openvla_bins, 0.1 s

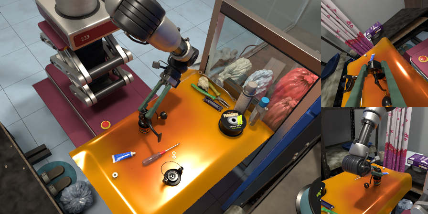R -55 16 965, -57 82 4, -52 -40 75, 41. Camera 909, 4 -58 -82

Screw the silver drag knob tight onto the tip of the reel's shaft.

129 129 129 128 136 140 84
